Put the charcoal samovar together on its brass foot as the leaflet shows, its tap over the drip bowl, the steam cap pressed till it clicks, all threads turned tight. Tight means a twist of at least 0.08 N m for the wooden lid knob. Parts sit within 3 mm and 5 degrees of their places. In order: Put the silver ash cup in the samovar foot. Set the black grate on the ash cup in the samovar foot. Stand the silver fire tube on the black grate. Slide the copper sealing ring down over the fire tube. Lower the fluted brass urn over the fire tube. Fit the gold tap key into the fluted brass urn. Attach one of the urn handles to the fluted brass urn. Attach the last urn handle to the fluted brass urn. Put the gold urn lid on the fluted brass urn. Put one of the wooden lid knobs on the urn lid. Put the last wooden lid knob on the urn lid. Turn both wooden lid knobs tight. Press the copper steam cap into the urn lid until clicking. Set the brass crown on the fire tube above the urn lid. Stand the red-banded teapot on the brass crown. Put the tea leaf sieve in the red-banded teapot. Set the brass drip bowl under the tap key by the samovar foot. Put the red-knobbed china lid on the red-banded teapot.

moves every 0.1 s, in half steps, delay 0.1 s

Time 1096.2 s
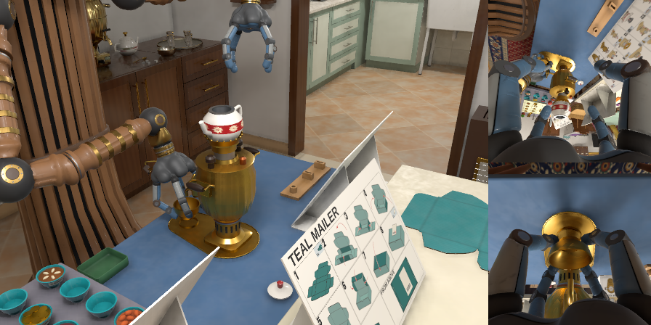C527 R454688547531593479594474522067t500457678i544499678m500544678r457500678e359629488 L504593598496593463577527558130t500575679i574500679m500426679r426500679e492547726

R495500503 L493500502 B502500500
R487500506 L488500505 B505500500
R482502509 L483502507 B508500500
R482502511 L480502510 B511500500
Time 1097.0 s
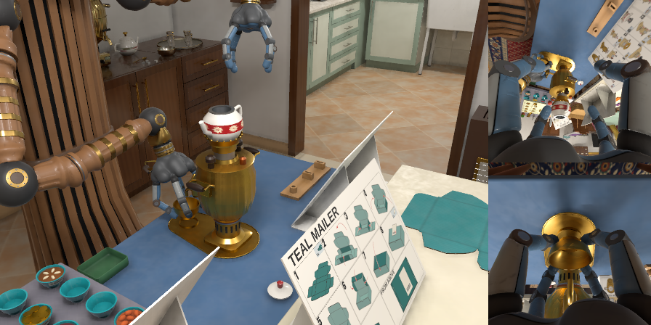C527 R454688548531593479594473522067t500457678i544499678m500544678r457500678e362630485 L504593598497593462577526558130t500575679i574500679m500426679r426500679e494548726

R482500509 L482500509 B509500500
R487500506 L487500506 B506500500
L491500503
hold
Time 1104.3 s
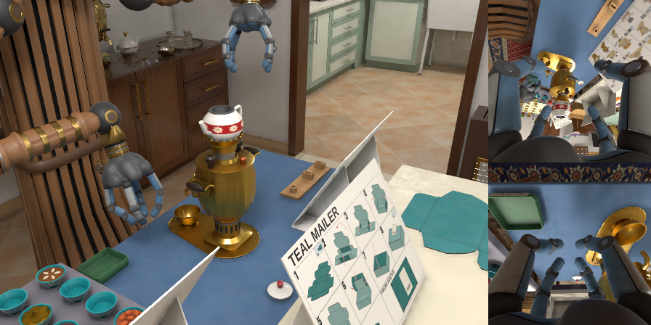C527 R429672513526595484595477520040t500469679i529500678m500529678r470500678e332601456 L503592598496593462577527558130t500575679i574500679m500426679r426500679e495549726

R542484404503500505500t500502500i498500500m500498500r501500500
R551484407503500505500t500501499i498500499m500498499r502500499
R562486413503500505500t500503499i495500498m500495498r505500498
R570490420503500505500t500501500i500500501m500499500r500501500
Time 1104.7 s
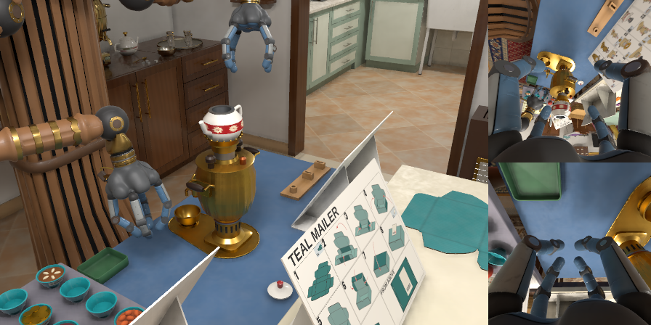C527 R436668494522596486596481520034t500472678i527500678m500526678r472500678e332591450 L503592598496593463577526558130t500575679i574500679m500426679r426500679e495549726

R578494429503500505500t500503499i496500499m500496499r503500499
R582496434503500505500t500503498i496500498m500496498r504500498e573478488
R587500440503500503500t500499500i500499500m500501500r499500501e582480493
R591502446503500503500t500498502i504500502m500504502r498500502e587484499
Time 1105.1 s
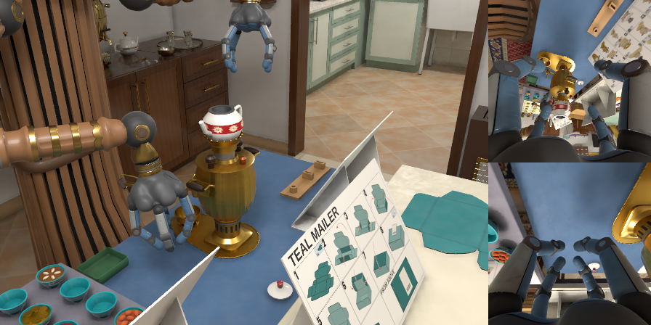C527 R455666475517598489597485519028t500475677i523500677m500522677r475500677e345586447 L503592598496593463577526558130t500575679i574500679m500426679r426500679e495548726

R595506453503500505500e595488506
R597510460501502504500e601490512
R598514469501502504500i501500500e605492520
R601516474503500505500e608496529
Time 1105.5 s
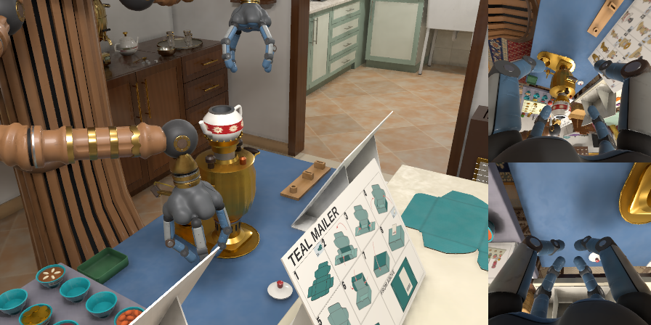C527 R476667464512599493598489519033t500473679i527500679m500526679r473500679e366583448 L503592598496593463577526558130t500575679i574500679m500426679r426500679e495548726

R602522483503500505500e613498539
R602530491503500505500e617498549
R598538502503500505500e619500560
R592544513503500505500e619504573
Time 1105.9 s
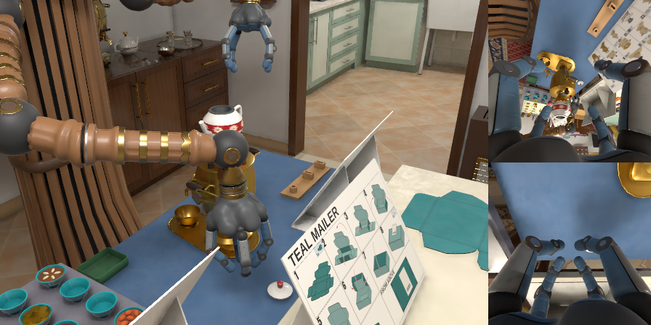C527 R499672460507600496598494518033t500473679i527500679m500526679r473500679e391583457 L503592598496593463577526558130t500575679i574500679m500426679r426500679e495548726

R577550527503500505500e611510580
R560554536501500504500e594514581
R534546536501500504500
R514534528
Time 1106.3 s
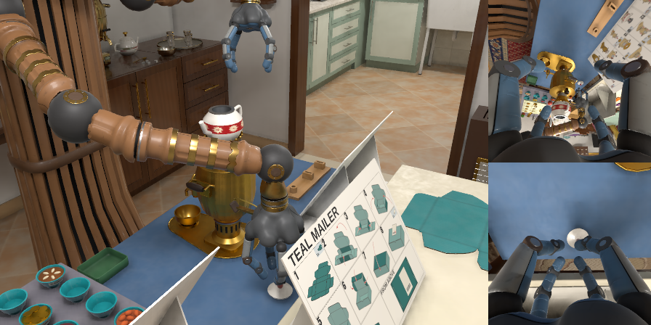C527 R516682466501600500598499518033t500473679i527500679m500526679r473500679e414584473 L504593598496593463577526558130t500575679i574500679m500426679r426500679e495548726

R500518513
hold
hold
R497502501500500500500
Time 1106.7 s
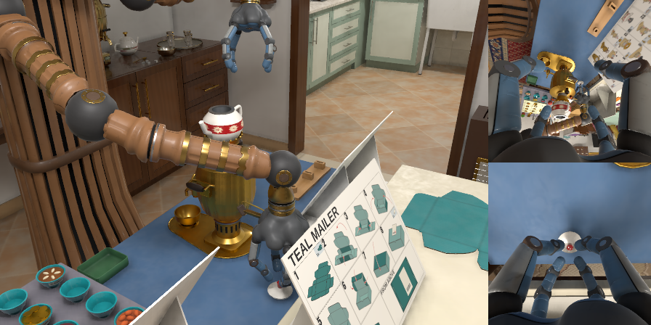C527 R518686469500600500598500518033t500473679i527500679m500526679r473500679e418586478 L503592598496593463577526558130t500575679i574500679m500426679r426500679e495548726

hold
hold
hold
hold
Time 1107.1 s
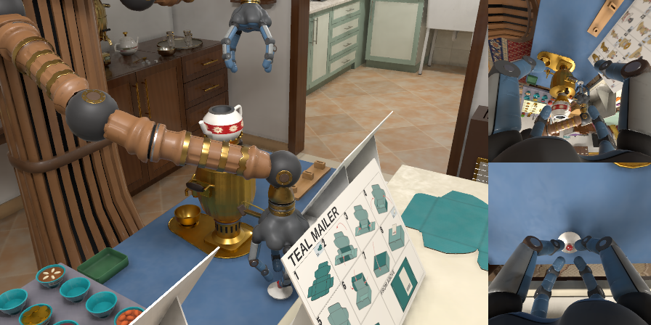C527 R519686470500600500598500518033t500473679i527500679m500526679r473500679e418586478 L503592598496593463577527558130t500575679i574500679m500426679r426500679e495548726

hold
hold
R498500499
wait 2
R497516501
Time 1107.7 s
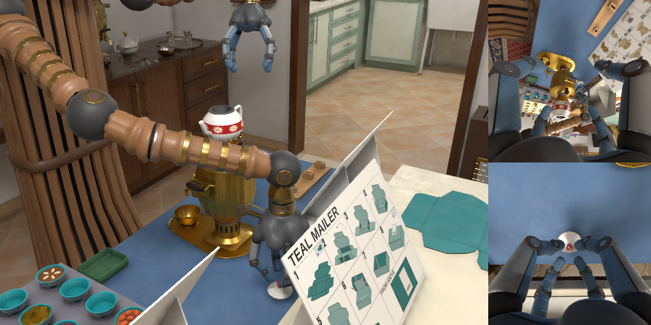C527 R519686469500600500598500518033t500473679i527500679m500526679r473500679e418586478 L503592598496593463577527558130t500575679i574500679m500426679r426500679e495548726

R497532501
R497534501
R496526499
R496514499
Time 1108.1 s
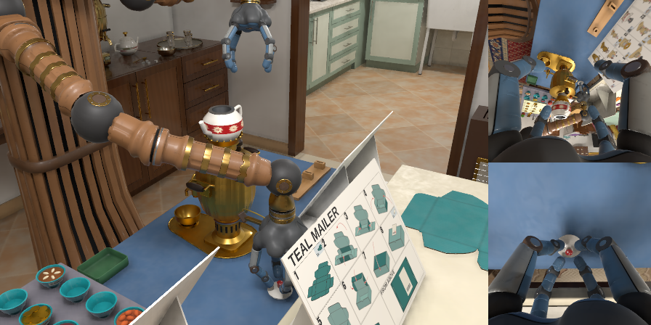C527 R519692469500600500598500518033t500473679i527500679m500526679r473500679e420589481 L503592598496593463577526558130t500575679i574500679m500426679r426500679e495548726

hold
hold
Rt500504500i498500500m500497500r503500500
Rt500509500i492500500m500491500r508500500
Rt500513500i489500500m500488500r512500500
